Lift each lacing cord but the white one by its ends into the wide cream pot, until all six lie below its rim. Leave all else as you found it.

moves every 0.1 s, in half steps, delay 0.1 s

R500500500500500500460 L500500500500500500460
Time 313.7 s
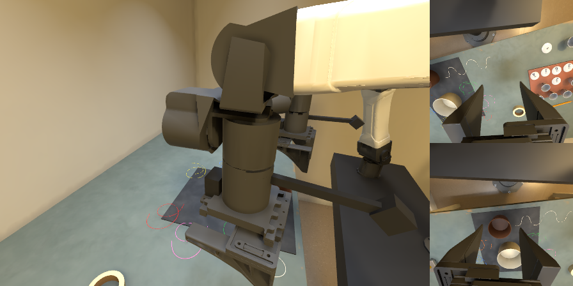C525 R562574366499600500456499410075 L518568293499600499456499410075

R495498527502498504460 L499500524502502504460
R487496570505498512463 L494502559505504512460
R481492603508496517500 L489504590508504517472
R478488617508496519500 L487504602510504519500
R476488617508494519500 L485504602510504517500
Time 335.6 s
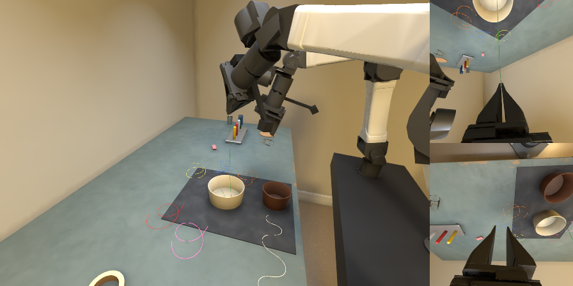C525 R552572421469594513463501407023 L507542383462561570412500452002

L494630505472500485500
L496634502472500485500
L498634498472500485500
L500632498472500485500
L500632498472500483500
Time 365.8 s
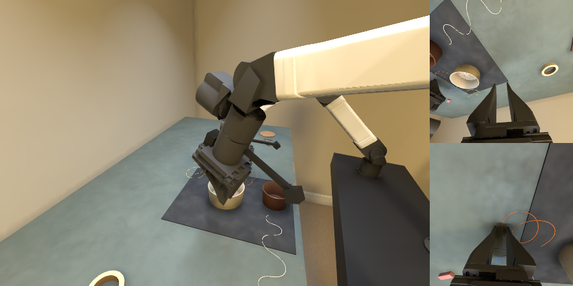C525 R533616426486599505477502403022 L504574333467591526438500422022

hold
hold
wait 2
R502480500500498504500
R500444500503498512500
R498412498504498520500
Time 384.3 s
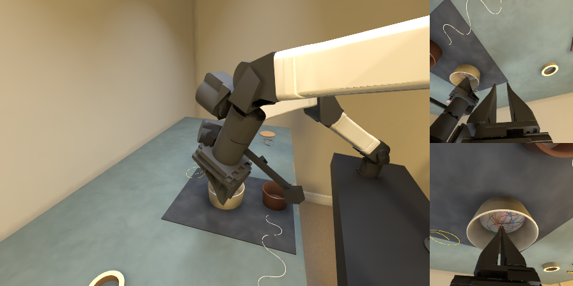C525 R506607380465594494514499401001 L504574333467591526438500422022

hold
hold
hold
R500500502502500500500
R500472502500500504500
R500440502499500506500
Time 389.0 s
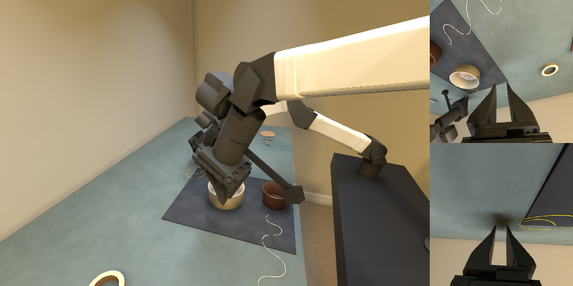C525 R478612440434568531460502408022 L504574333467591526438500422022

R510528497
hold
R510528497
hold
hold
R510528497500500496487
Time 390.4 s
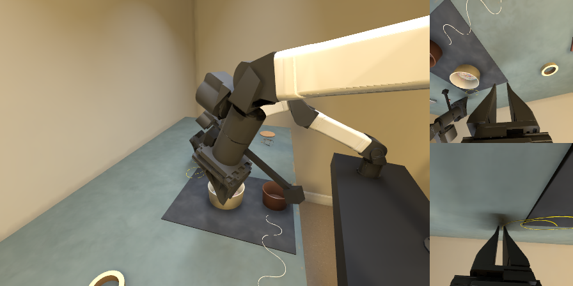C525 R478612441433567532459503409002 L504574333467591526438500422022

hold
hold
hold
R505488493500498502500
R503450494503498510500
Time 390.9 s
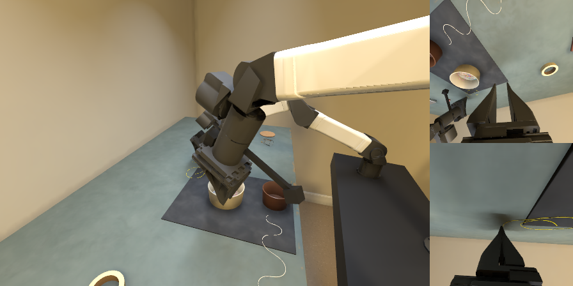C525 R478612441433567532459503409000 L504574333467591526438500422022

R504414496505498514500
R496388496508498519500
R490402497508498519500
hold
R492468497
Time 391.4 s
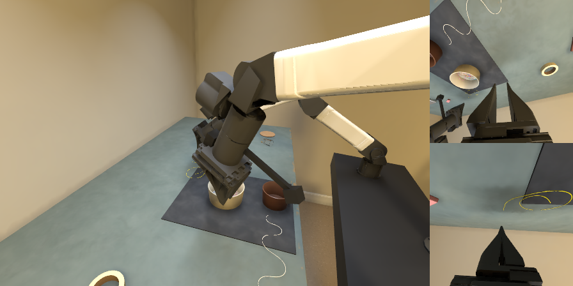C525 R479598440428560534460503409000 L504574333467591526438500422022

R496484496
hold
R496488496500500502540
R498504496498506496540
R495524494495512488540
R492542497492516485528
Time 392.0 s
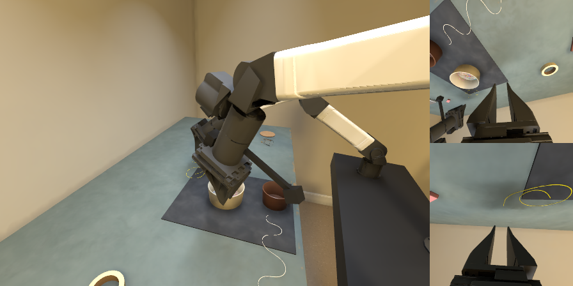C525 R479598440428561534458502409035 L504574333467591526438500422022

R498558496490514481500
R506554495492510485500
hold
hold
hold
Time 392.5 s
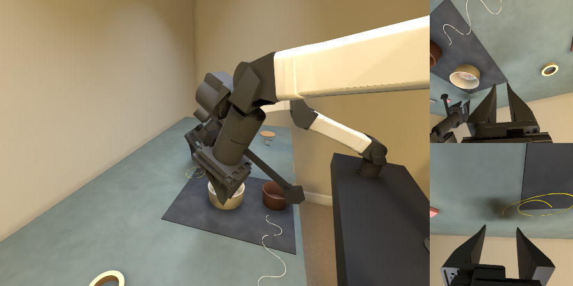C525 R479605440437568537451501413063 L504574333467591526438500422022

R494520499500492498460
R492532499502484496460
R492536497502484498460
R496530500
R502526504
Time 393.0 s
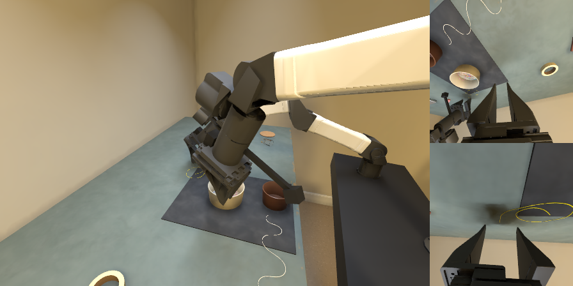C525 R478608440436569533456503410063 L504574333467591526438500422022

R507528505500500496478
R508526503
R506522503
R506522503
R508524503
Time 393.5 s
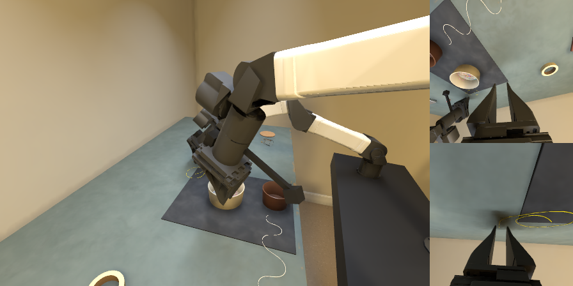C525 R477611440435569532458502409021 L504574333467591526438500422022

R508522503
R508526503
R510528503
R510530503
hold
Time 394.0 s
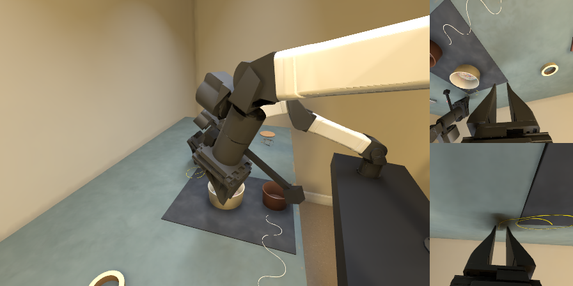C525 R477612440435568532458502409021 L504574333467591526438500422022

hold
R510528503500500496484
R510526503
hold
hold
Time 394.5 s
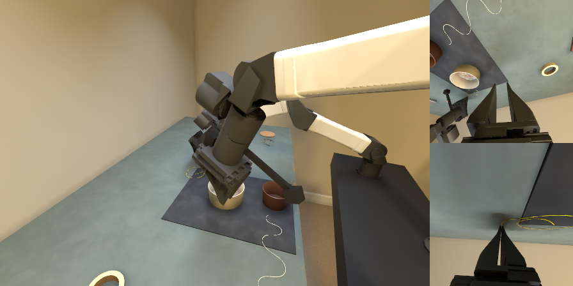C525 R477612440434568533457503410001 L504574333467591526438500422022

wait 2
R506486499500498502500
R504448498505498510500
R502414500508498515500
R494384503508498521500
R493364493508492523500
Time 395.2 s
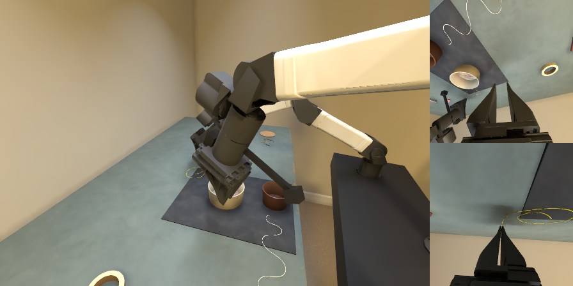C525 R479606440432565534458503409001 L504574333467591526438500422022

R500358480506486519500
R512368461504482516500
R524386443503482514500
R537404432503482512500
R541412427503480510500
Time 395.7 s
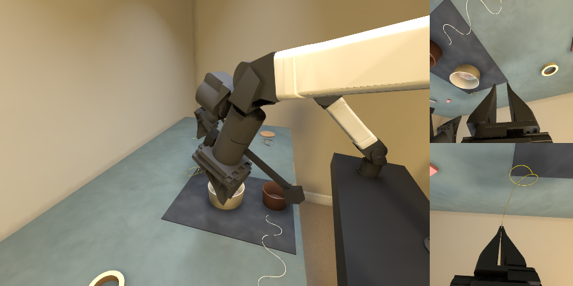C525 R482577432421554528468502405001 L504574333467591526438500422022

R540416423503480510500
R540412421501482512500
R540410419501482512500
R538408422501482514500
R540410419501480512500
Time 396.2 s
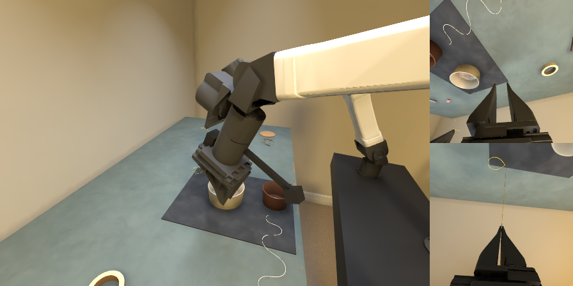C525 R491558413414548516482501402001 L504574333467591526438500422022

R544412419501480510500
R544414421501482510500
R546414423501482508500
R543414431501480508500
R536406442499480508500
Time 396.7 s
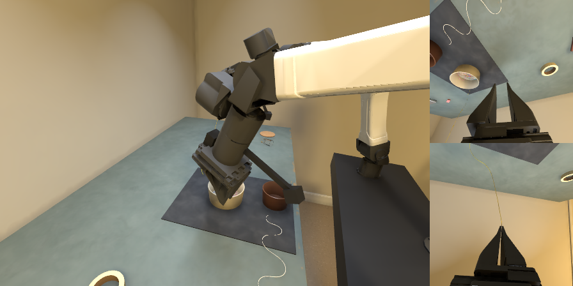C525 R500538394408540503497501400001 L504574333467591526438500422022

R527388455499482510500
R523380467499482512500
R514410480
R507460487
hold
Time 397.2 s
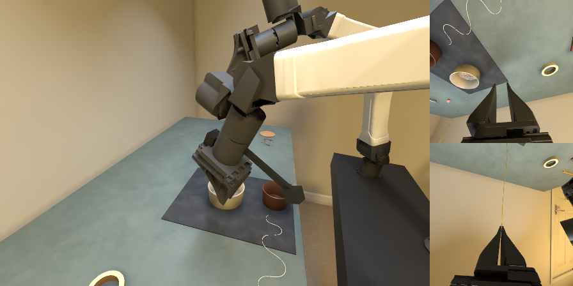C525 R505516387406533492508500400001 L504574333467591526438500422022

hold
hold
hold
hold
R501474494500498504500
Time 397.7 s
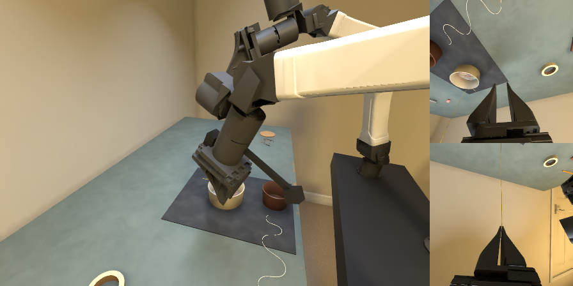C525 R505515387406533492509500400001 L504574333467591526438500422022

R501438494499498512500
R501414494498498518500
R505424491500496516500
R510484481502496496500
R511552471503494476500
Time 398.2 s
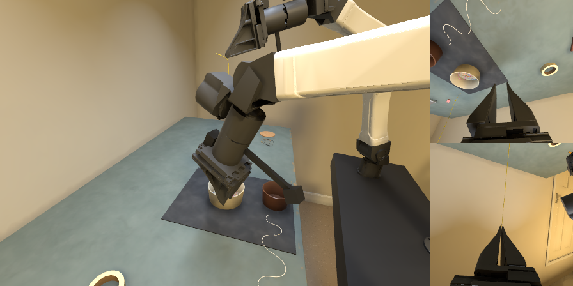C525 R506499386403521491509500400001 L504574333467591526438500422022

R509598469504492463500
R506612477506494463500
R503618486506496465500
R499624490505498467500
R497628492505498467500
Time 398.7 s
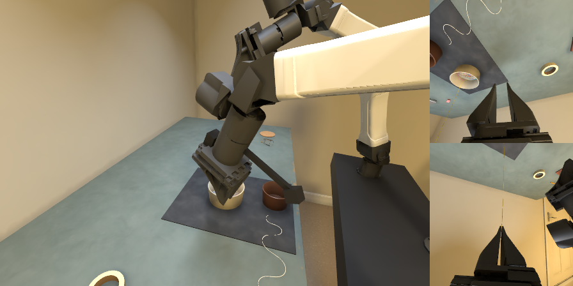C525 R508521381412546488513500401001 L504574333467591526438500422022

R495630492505498467500
R495630494505498467500
R497630494505500469500
R499628494505500469500
R498628496505500469500
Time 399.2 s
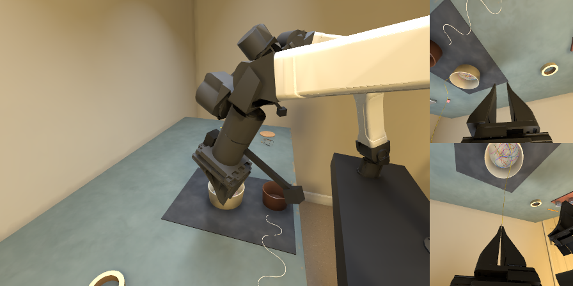C525 R507549380426566490514500401001 L504574333467591526438500422022

R496628496505500469500
R498632496505500469500
R502630498505500467500
R504628498505500467500
R502626496505500467500
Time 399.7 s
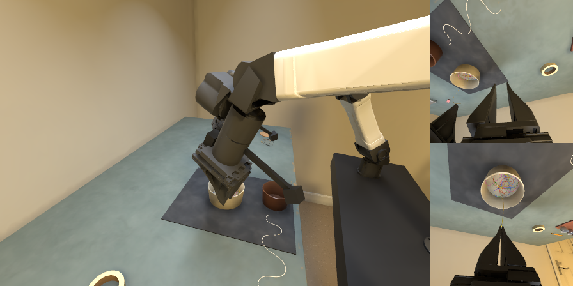C525 R505575380441580492514500401001 L504574333467591526438500422022

R496622498505500469500
R496618498505500471500
R496612496505500473500
R500578500504500479500
hold
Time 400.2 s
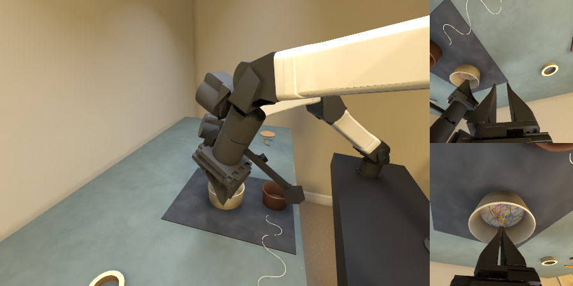C525 R504606380463593495514500401001 L504574333467591526438500422022

hold
hold
hold
hold
hold
R500502500500500498521
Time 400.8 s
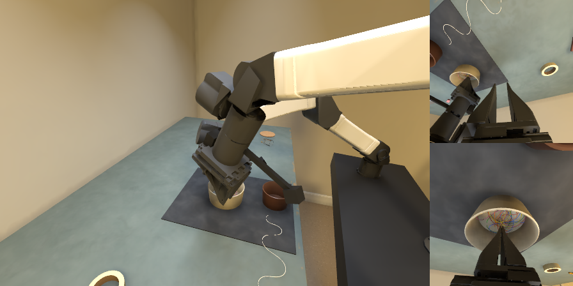C525 R505608380466594495514500401001 L504574333467591526438500422022

hold
hold
hold
R502498500500500500500
R502468500500500504500
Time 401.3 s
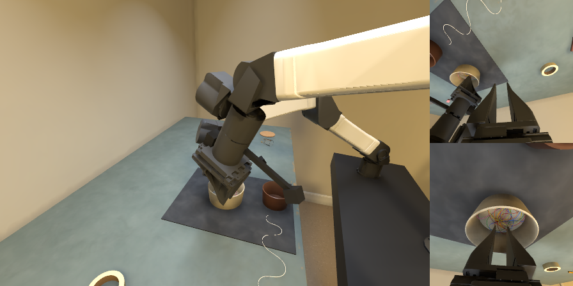C525 R504607380465594495514500401022 L504574333467591526438500422022

R504436502499500506500
R504410502499500510500
R502406498499500512500
R496428500
hold
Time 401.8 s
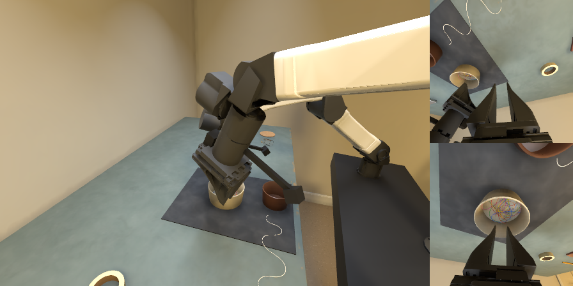C525 R506595380462592495514500401022 L504574333467591526438500422022

hold
hold
R523454524498508504500
R549428549498518504500
R573418567499522506500
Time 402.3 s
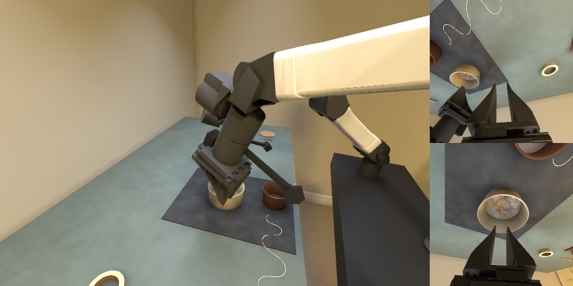C525 R508591383462592496511500401022 L504574333467591526438500422022

R576428574501524508500
R581448578501526506500
R582464576500524502500
R584474576500524500500
R585476578500524502500
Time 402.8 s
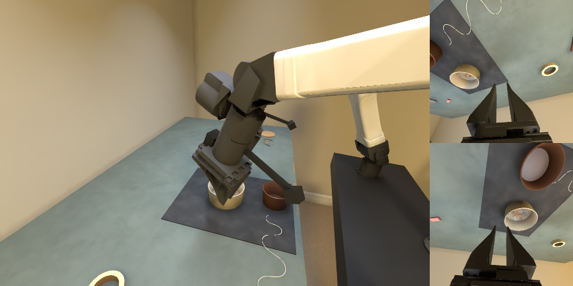C525 R528577400459591503492500400022 L504574333467591526438500422022

R587476579500524504500
R580476574500524504500
R551482549500516504500
R522492520
hold
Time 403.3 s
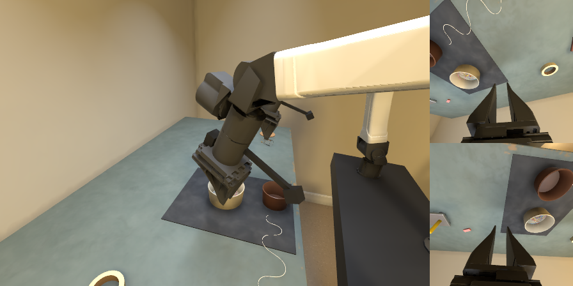C525 R544573415459591510476500403022 L504574333467591526438500422022

hold
hold
hold
hold
hold
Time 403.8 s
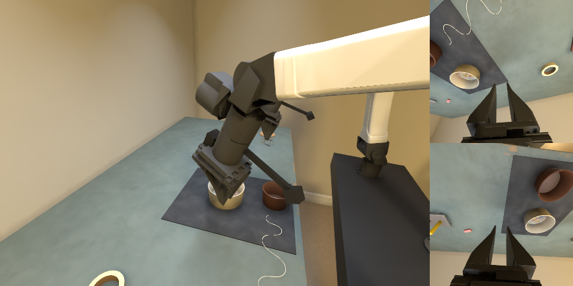C525 R545574416460591510475500403022 L504574333467591526438500422022

hold
hold
hold
hold
hold
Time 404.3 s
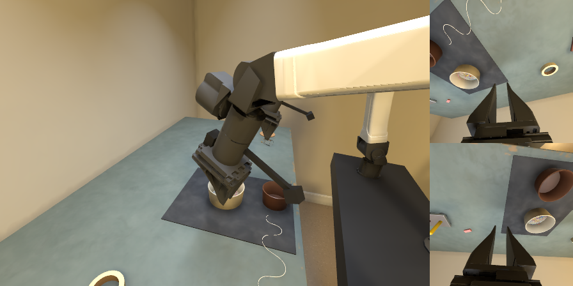C525 R545574416460591510475500403022 L504574333467591526438500422022

done
